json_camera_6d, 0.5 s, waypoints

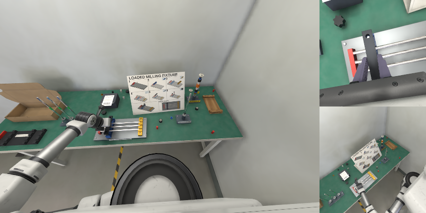R -344 120 705, -2 27 96, 100 -5 4, 24. Base. Head -3 50. Camera 701, 0 -64 -77
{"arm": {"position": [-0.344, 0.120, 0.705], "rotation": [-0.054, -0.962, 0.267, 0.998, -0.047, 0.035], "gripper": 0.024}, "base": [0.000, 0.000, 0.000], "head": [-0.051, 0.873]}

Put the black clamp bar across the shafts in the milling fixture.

{"arm": {"position": [-0.344, 0.128, 0.714], "rotation": [-0.055, -0.962, 0.266, 0.998, -0.047, 0.036], "gripper": 0.000}, "base": [0.000, 0.000, 0.000], "head": [-0.050, 0.873]}
